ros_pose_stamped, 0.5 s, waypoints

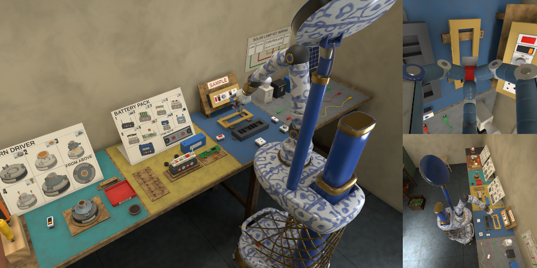R 517 -14 168, 48 0 -88, 77 -48 42, 13, tips 0 -15 133, 13 8 132, -11 6 131. Base. Camera -579 1001 1138, 64 -45 -62, -57 -82 0
pose: {position: {x: 0.5169, y: -0.0140, z: 0.1681}, orientation: {x: 0.833, y: 0.494, z: 0.212, w: 0.127}}
gripper: {position: 0.0126}
thumb: {thumb_x: 0.0000, thumb_y: -0.0154, thumb_z: 0.1326}
index: {index_x: 0.0132, index_y: 0.0076, index_z: 0.1325}
middle: {middle_x: -0.0107, middle_y: 0.0059, middle_z: 0.1312}
base: {forward: 0.0000, left: 0.0000, turn_left: 0.000}

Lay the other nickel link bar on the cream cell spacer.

pose: {position: {x: 0.5189, y: 0.0230, z: 0.1702}, orientation: {x: 0.824, y: 0.495, z: 0.242, w: 0.129}}
gripper: {position: 0.0084}
thumb: {thumb_x: 0.0000, thumb_y: -0.0115, thumb_z: 0.1306}
index: {index_x: 0.0106, index_y: 0.0041, index_z: 0.1299}
middle: {middle_x: -0.0102, middle_y: 0.0058, middle_z: 0.1313}
base: {forward: 0.0000, left: 0.0001, turn_left: 0.000}
